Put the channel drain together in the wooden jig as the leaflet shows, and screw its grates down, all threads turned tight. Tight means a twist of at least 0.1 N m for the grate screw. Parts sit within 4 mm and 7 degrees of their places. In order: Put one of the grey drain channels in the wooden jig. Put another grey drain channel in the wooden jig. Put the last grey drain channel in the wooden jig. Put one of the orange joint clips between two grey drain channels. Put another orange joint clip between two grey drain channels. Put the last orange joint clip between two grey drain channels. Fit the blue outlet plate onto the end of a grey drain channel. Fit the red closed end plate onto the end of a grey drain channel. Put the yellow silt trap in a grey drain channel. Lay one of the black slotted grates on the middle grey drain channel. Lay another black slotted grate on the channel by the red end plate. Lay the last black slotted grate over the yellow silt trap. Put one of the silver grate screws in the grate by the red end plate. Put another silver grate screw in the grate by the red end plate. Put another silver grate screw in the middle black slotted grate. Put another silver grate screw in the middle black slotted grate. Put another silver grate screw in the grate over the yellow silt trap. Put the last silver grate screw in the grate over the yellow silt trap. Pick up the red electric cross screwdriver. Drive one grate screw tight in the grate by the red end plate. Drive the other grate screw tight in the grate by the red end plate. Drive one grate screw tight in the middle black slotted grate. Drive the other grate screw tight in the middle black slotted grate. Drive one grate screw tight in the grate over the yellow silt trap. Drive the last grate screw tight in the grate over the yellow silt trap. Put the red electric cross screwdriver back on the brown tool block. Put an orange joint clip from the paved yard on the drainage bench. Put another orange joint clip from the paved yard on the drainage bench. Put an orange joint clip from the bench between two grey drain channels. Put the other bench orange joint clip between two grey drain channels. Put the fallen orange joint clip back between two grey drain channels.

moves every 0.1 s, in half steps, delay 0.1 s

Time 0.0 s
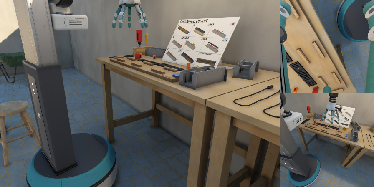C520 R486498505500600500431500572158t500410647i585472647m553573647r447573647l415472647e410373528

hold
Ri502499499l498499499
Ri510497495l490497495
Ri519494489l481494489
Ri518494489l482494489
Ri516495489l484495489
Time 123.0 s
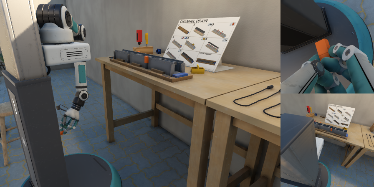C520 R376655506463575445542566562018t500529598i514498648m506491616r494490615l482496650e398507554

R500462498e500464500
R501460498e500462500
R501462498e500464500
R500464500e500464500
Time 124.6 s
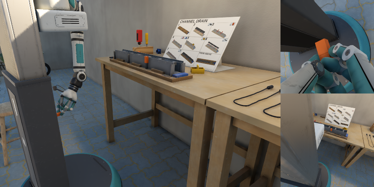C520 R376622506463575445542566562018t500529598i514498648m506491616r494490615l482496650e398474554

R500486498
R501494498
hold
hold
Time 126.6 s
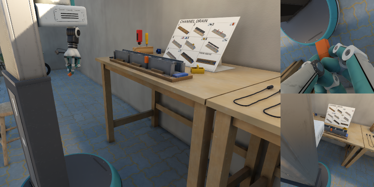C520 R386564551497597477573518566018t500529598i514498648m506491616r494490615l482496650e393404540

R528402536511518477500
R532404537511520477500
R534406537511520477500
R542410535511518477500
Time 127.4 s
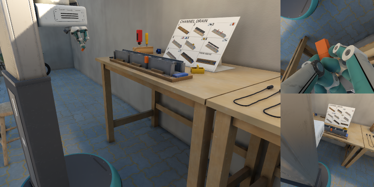C520 R408527568525596489589481542018t500529598i514498648m506491616r494490615l482496650e399381518

R586464523503516481500
R590476520501514481500
R591484518501514481500
R593488516502514483500
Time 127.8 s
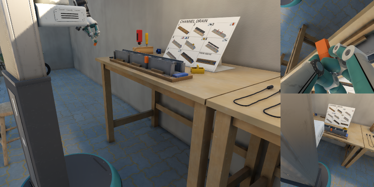C520 R428521572537592487590468531018t500529598i514498648m506491616r494490615l482496650e405381519

R593490516502512483500
R592492514502512483500
R592490514502512483500
R592490514502510483500
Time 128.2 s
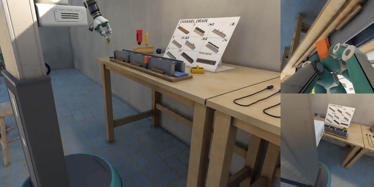C520 R447519576545588485588458523018t500529598i514498648m506491616r494490615l482496650e410383522

R590490514502510483500
R590490514504512483500
R592490514504512483500
R592490514504510483500
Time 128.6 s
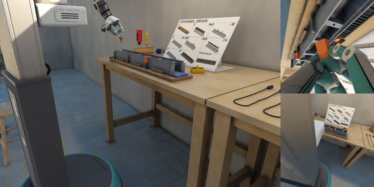C520 R470516579556581481583446513018t500529598i514498648m506491616r494490615l482496650e419388526

R591490516504510483500
R590490514504510483500
R592490514504510483500
R588490515504508483500
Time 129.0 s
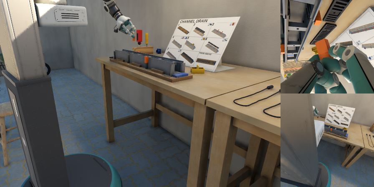C520 R491514583564574478576436505018t500529598i514498648m506491616r494490615l482496650e427394530

R582492512506508482500
R564492508505506486500
R543494506502504491500
R521496503
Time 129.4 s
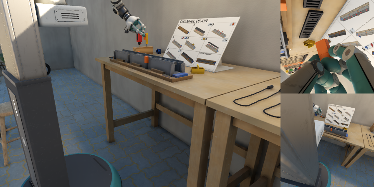C520 R506512585570568476570428500018t500529598i514498648m506491616r494490615l482496650e433399532

R505498497501500498500
hold
hold
R500498498 B501501500
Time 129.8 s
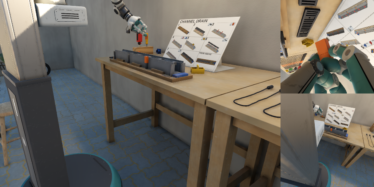C520 R507512585570567476569428499018t500529598i514498648m506491616r494490615l482496650e433400532

B505506500
B514516500
B523527500
B531536500
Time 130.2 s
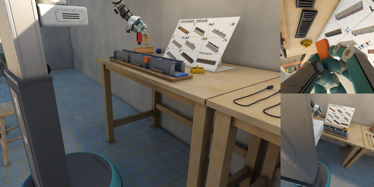C520 R506512593570567477569428499018t500529598i514498648m506491616r494490615l482496650e433400541

B535541501
B537544501
B536543500
B533538500
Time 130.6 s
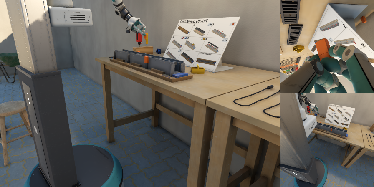C520 R504513619570567476569428500018t500529598i514498648m506491616r494490615l482496650e431400566

B526530500
B518521500
B509510500
hold
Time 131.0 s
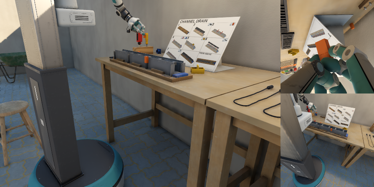C520 R503513632570567476569428500018t500529598i514498648m506491616r494490615l482496650e430399578

hold
hold
hold
hold
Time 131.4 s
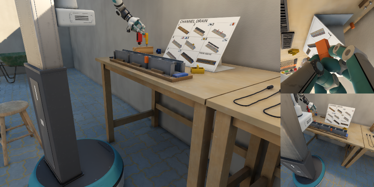C520 R504512631570567476569428500018t500529598i514498648m506491616r494490615l482496650e430400578

hold
hold
hold
hold
R512518499
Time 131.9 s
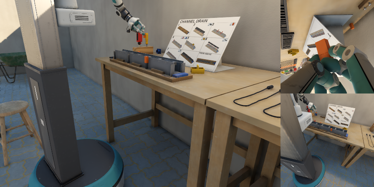C520 R504512632570567476569428500018t500529598i514498648m506491616r494490615l482496650e430400579

R527538501
R540556504
R545564507
R547570507
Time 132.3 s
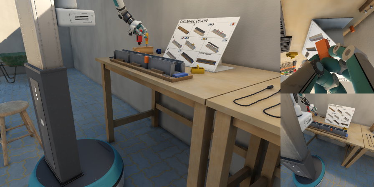C520 R510522633570567476569428499018t500529598i514498648m506491616r494490615l482496650e436410583

R547570507
R547570505
R547568505
R534566504
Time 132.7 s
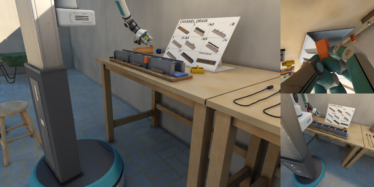C520 R521538635570567476569428500018t500529598i514498648m506491616r494490615l482496650e443425587

R521562501
R510550499
R504536499
R501524498
